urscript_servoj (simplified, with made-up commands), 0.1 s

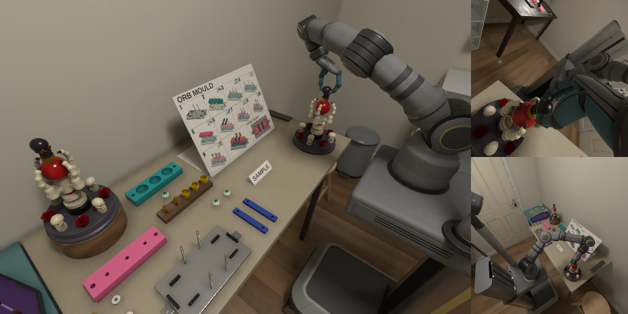R joints 158 -57 108 73 27 112 133, 414 -154 1039, -1 0 -100, -100 2 1, 26, tips 12 19 104, 20 58 105, 5 57 104. Torso joints 579. Base. Camera 139 694 1400, 49 -59 -64, -76 -64 0
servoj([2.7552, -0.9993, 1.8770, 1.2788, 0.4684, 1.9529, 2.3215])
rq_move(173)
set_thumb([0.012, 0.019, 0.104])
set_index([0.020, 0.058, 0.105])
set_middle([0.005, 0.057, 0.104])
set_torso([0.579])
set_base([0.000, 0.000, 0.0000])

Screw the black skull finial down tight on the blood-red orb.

servoj([2.7493, -0.9947, 1.8774, 1.2837, 0.4683, 1.9449, 2.3137])
rq_move(218)
set_thumb([0.013, 0.021, 0.104])
set_index([0.020, 0.057, 0.105])
